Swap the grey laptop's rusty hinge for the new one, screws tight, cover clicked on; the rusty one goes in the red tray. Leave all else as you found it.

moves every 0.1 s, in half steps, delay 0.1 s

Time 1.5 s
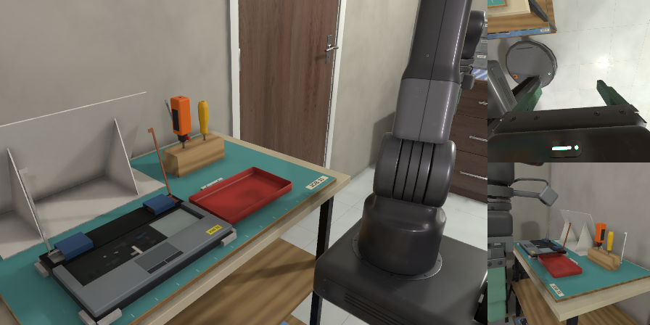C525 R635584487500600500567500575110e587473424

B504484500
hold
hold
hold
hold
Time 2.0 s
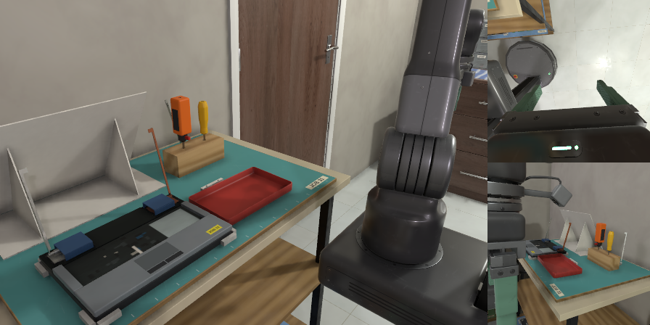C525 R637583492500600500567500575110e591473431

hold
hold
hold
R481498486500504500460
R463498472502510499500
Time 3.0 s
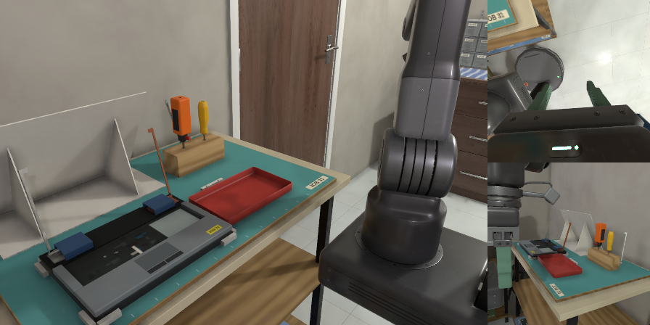C525 R618583479502600502578497562070e581468417

R403498451502522499500
R403498453502524499500
R400498456503524501500
R399498458503522501500
R399498463503522501500
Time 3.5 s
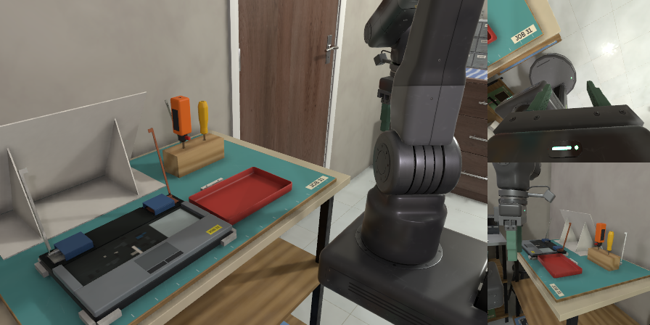C525 R591583466504600504590494543070e576467395

R397498467503524501500
R396498468503524501500
R395498471504522502500
R395498471502522503500
R395498471502524503500
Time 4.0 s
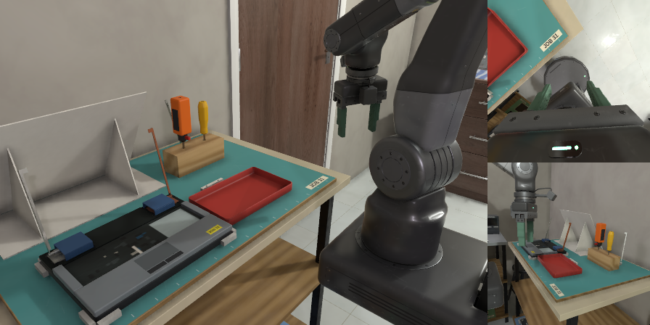C525 R563583457506600507597492522070e584468384

R393498472503524501500
R392498470503522501500
R392498470504522502500
R394500469502524503500
R392498470502524503500
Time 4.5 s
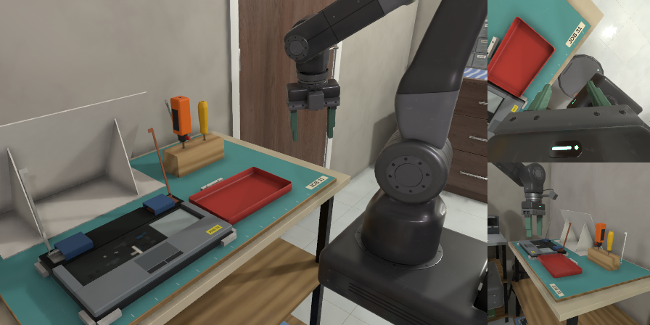C525 R535582448508599509600492500070e585467393

R393498472504522502500
R395498471503522501500
R394498469503524501500
R392500470504524502500
R392500473504522502500
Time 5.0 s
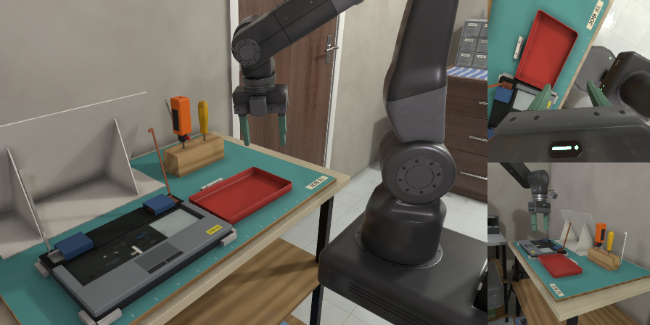C525 R507582439510599511597492477070e568467401

R393498474504522502500
R394498476504522502500
R395498478504522502500
R393498482504524502500
R393500486504524502500
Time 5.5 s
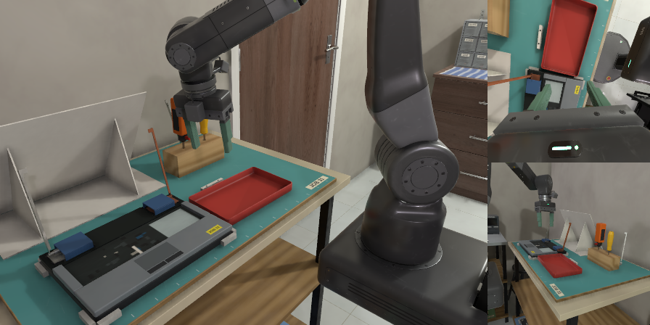C525 R477581432512598513590495456070e545471402

R395500492506522501500
R396500498506520501500
R399510506505520504500
R408522512505520504500
R435538514504514502500
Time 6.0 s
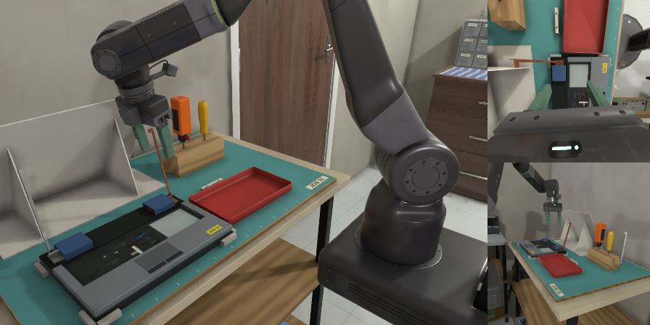C525 R448583431514598515579498438070e521481402

R464548514501508502500
R488540510501504502500
R502526506
R504514502
hold
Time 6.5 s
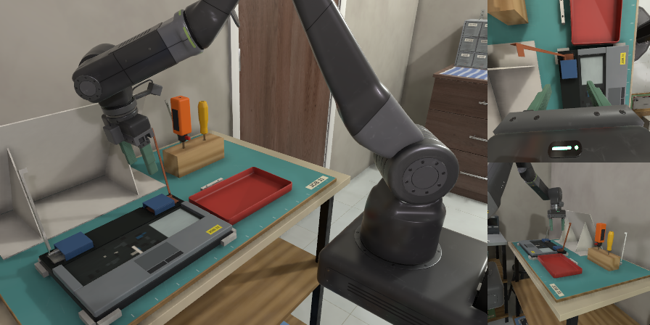C525 R441593434514598515575500433070e509489403

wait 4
R504496499
hold
hold
R504498499
hold
hold
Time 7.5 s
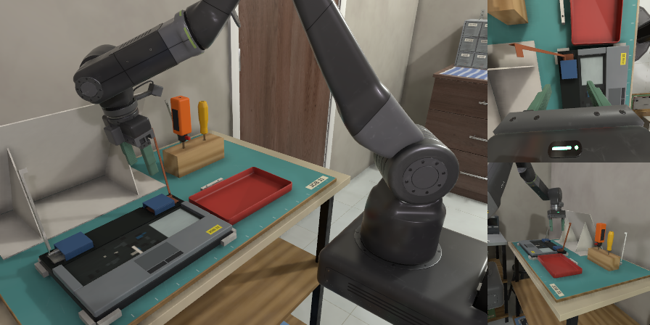C525 R441593434514598516575500434070e509489403

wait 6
R507516503
R510536508
R513556513
R516566513
R517566511
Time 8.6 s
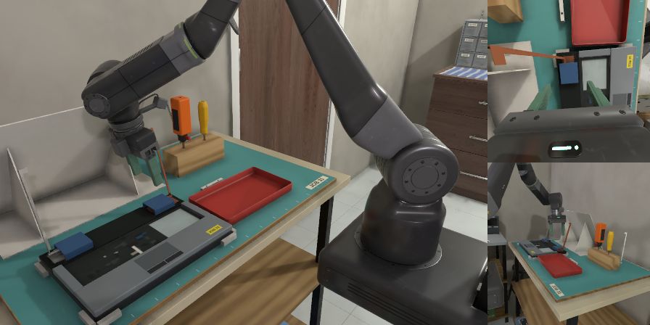C525 R443603435514598516575500434070e507491404

R514558510
R512552511
R511546510
R509536506
R507522503
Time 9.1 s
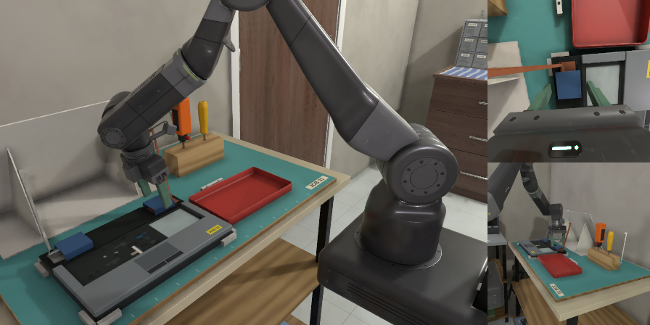C525 R445618438514598515575500434070e501497407

R506510501
R503502501
hold
R503498501500502500460
R503498501500502500460
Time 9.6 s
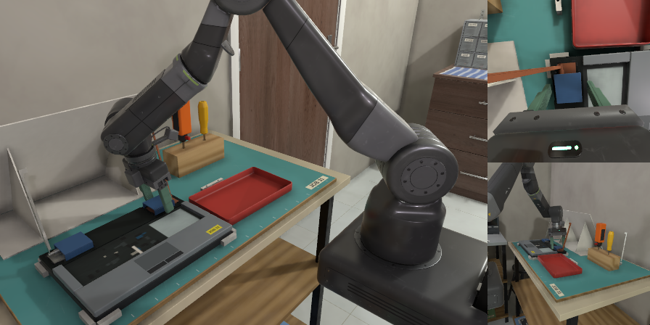C525 R446621439514598516575500433070e499498407

R502498499500500500460
R502498499500500500460
R502498499498500501490
R502498499498500501490
R502498499500500500490
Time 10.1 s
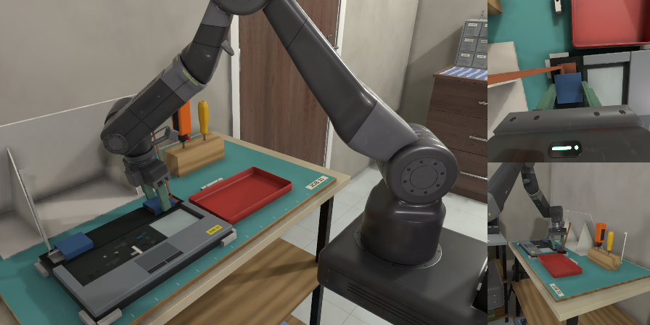C525 R446621439514598515574500433049e499498407

hold
hold
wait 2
R503490501
R501480497
R489474483
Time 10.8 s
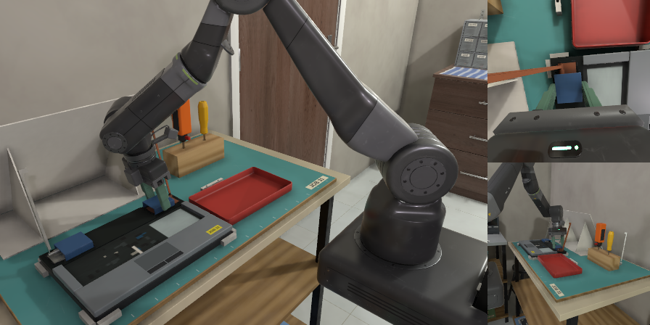C525 R446619439514598515574499433049e499498407

R475476469
R457484452
R447494441
R448504443
R459510452
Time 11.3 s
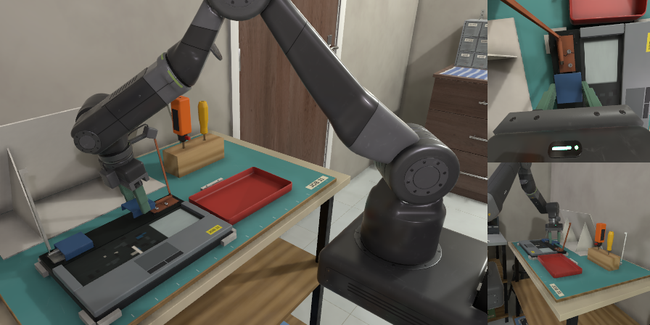C525 R435616427515598515574499433049e497500401

R476516470
R487520484
R496516493
R501510497
R503504501
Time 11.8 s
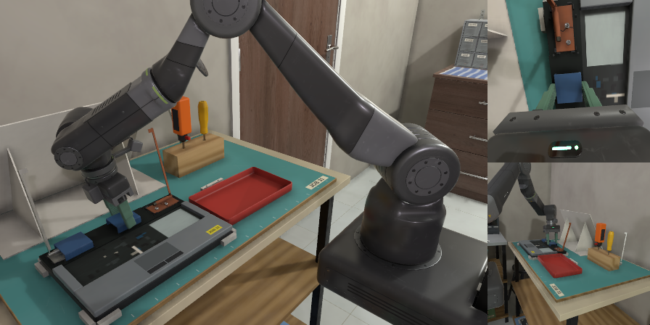C525 R430620421515598515574499433049e492505397

hold
hold
R503500501501500502513
hold
hold
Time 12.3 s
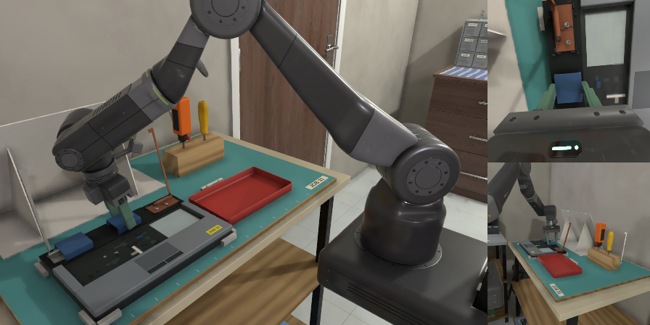C525 R430621421514598515574500433049e492506397

hold
hold
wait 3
R503484501
R504468502500498500500
R515446509499492503500
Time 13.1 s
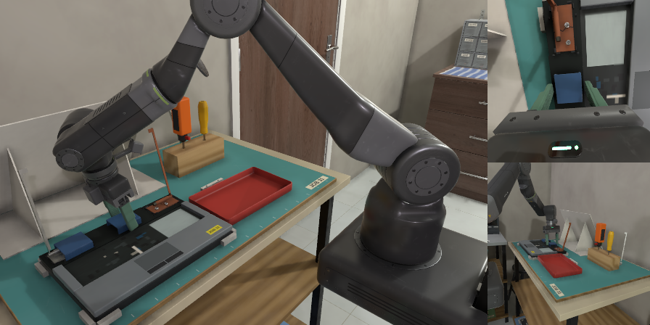C525 R430620421514598516574500433062e493505397

R529428519499482503500
R547424532501472504500
R559430543502464506500
R567436547503460508500
R568442549504456507494
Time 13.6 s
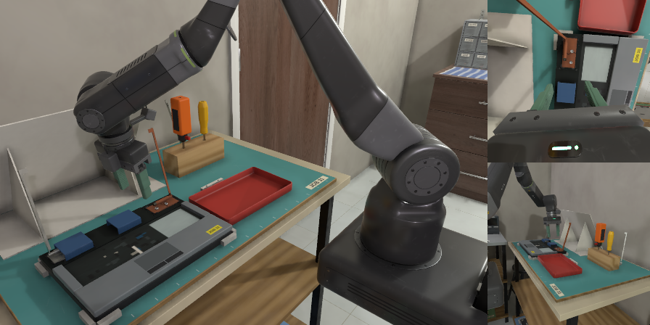C525 R439603428507598518586503450062e507491400

R568448556508452505500
R566454565509450506500
R560464573510448505500
R553474582513446506500
R542488590515446505500
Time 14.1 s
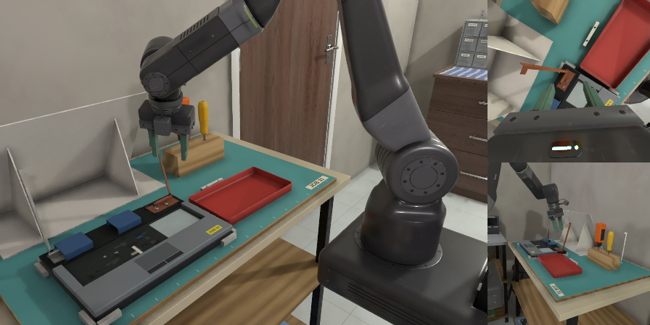C525 R456589444491597524599511494056e530477405

R533496595518446502500
R524504599521446503500
R519510600521448503500
R513518597523452502500
R505520592523456502500
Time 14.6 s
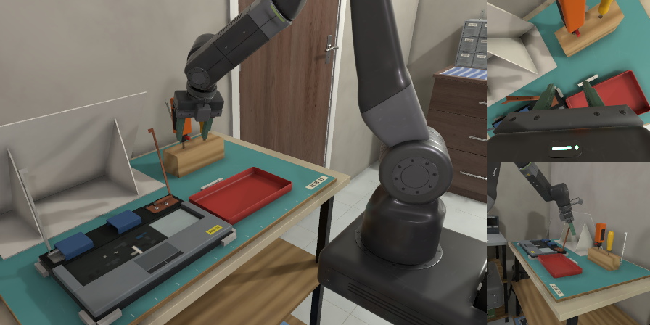C525 R464589471473591530588511546056e537475414

R504520579520462501500
R504516564517472501500
R501510545513480501500
R501506528509488499500
R502502513504494499500
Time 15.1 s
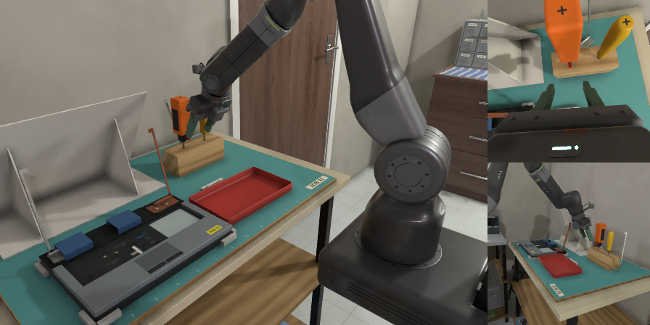C525 R465594491461585535569502573056e533478425

hold
hold
hold
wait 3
R501500497
hold
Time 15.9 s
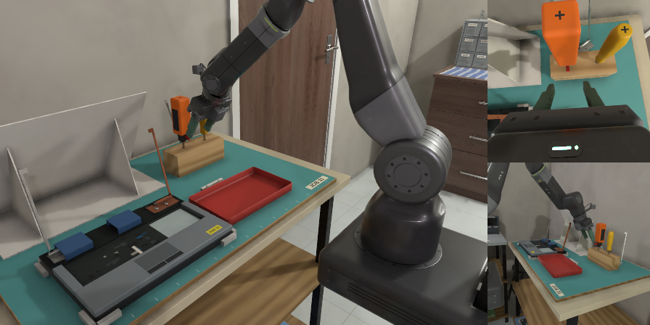C525 R465595492461585535567500574056e533479426

hold
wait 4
R494512506500500500468
R487528513
R483534518
R481528519
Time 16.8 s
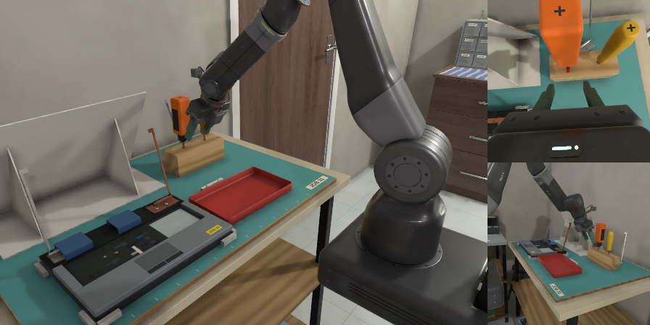C525 R463598494461585535567500574055e530481428

R484520515500498500500
R486512511
R493504507
hold
hold
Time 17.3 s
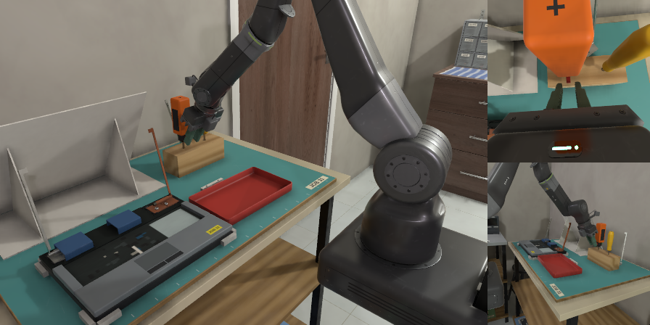C525 R459603498461585535566500575024e524485432

R502498499501500502476
R502498499
hold
hold
hold
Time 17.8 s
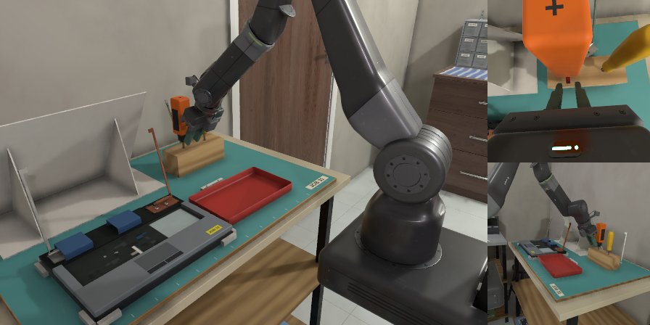C525 R459603498460585535566500575024e524485432

hold
hold
hold
R498498501
R494498506
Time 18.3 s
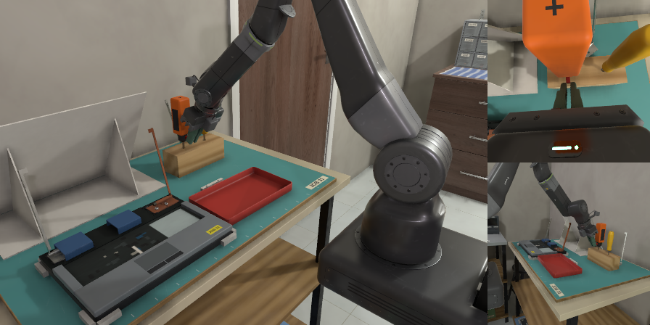C525 R459603498460585535566500575007e524485432

R491498508
R493498507
R496498505
R498498501500500500515
hold
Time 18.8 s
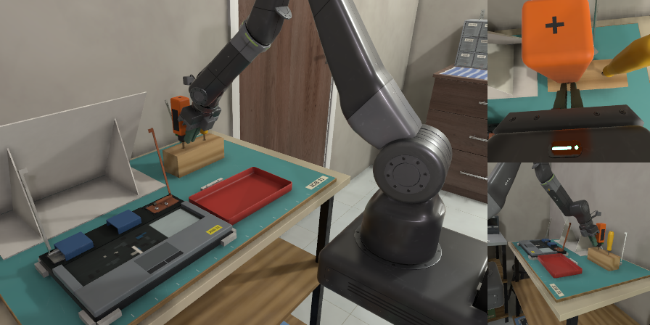C525 R457603499460585535566500575007e523486433

hold
hold
hold
hold
hold
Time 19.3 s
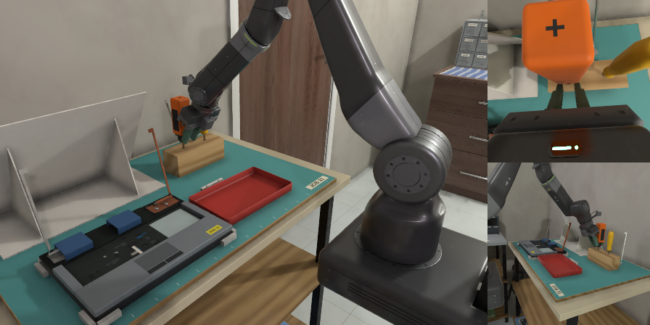C525 R457603500460585535566500575022e523486433

hold
R507480496498500497540
R512462490495500492500
R512450490490500488500
R507448493486500485500
R504456495487500487500
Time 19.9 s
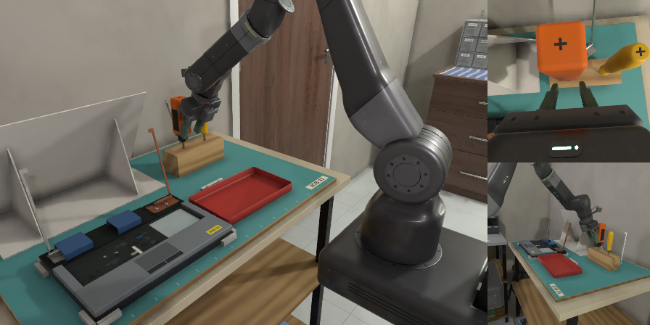C525 R458597498465588531566500575052e527483430

R502470496491500489500
R502484499
R502494499
hold
hold
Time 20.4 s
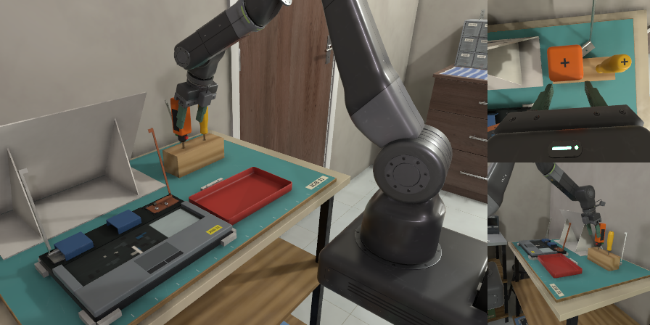C525 R459590497472593525566500575062e529482429

R489500509
R476500522
R467500531
R467500531
R475500524
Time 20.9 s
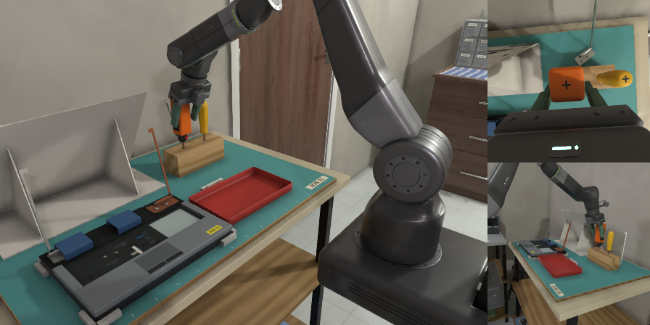C525 R453590503472593525566500575062e525485432

R484500515
R493498507
hold
hold
R502498499500500500460
R502498499500500500460
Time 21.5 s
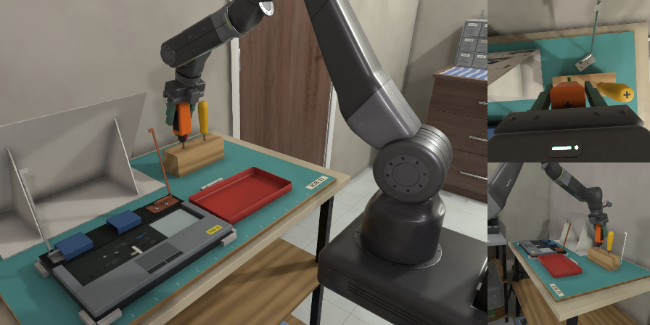C525 R450590506472593525566500575062e522488435

R502498499500500500460
R502498499500500500460
R502498499500500500490
R502498499500500500490
R502498499500500500490
hold
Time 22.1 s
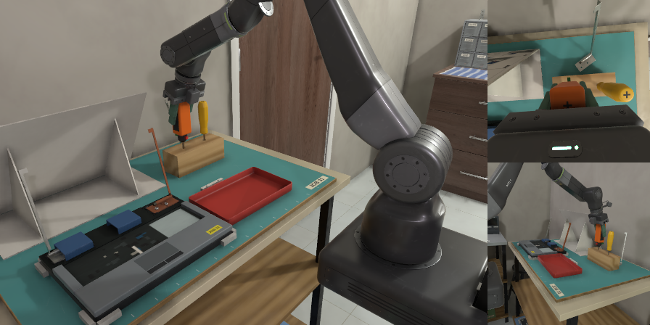C525 R450590506472593525566500575042e522488435

hold
hold
hold
hold
hold
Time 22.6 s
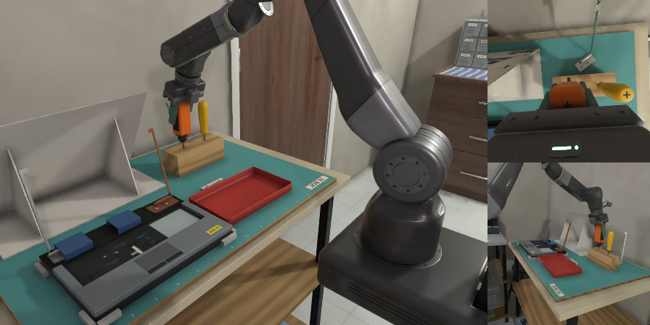C525 R450590506472593525566500575042e522488435

R502476499
R502448499
R502416499
R505398497
R516404485
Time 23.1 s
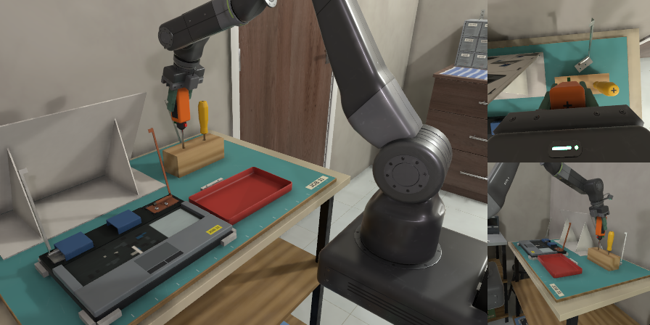C525 R450577506472593525566500575042e525485432

R528426470
R539462446
R544490424
R533504407
R516508396
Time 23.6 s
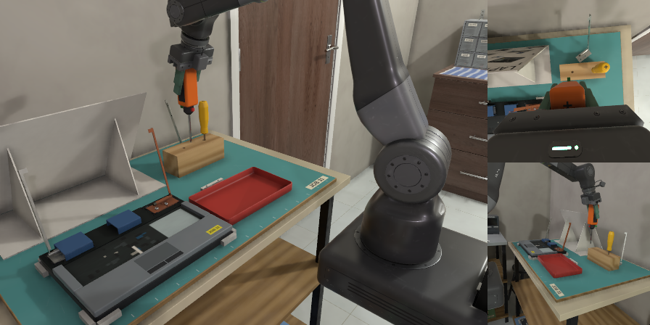C525 R458565492472593525566500575042e537476422

R502510394
R494510396
R490510397
R487510396
R481510398497500499500
